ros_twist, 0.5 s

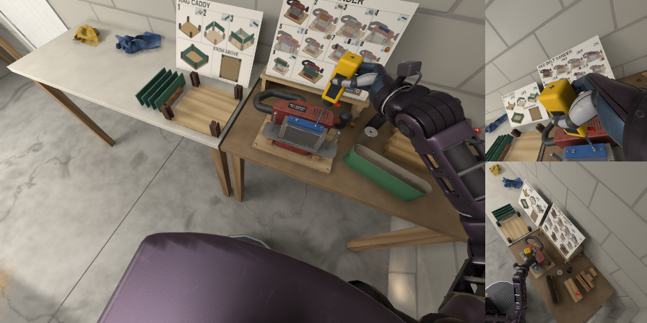R 557 -80 342, 32 87 -37, 94 -35 1, 37, tips 14 12 105, 18 61 105, 4 61 105, -10 61 102, -23 66 92. Base. Head 19 61. Camera 112 18 626, 46 15 -88, 32 -95 0

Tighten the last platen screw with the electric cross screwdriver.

twist: {linear: {x: 0.000, y: -0.001, z: -0.002}, angular: {x: 0.00, y: 0.00, z: 0.00}}
gripper: {position: 0.022}
thumb: {thumb_x: -0.001, thumb_y: 0.002, thumb_z: 0.000}
index: {index_x: -0.001, index_y: -0.002, index_z: 0.002}
middle: {middle_x: 0.000, middle_y: 0.000, middle_z: 0.000}
ring: {ring_x: 0.000, ring_y: 0.000, ring_z: 0.000}
little: {little_x: 0.000, little_y: 0.000, little_z: 0.000}
cmd_vel: {linear: {x: 0.000, y: 0.000}, angular: {z: 0.000}}
head: {pan: 0.00, tilt: 0.00}
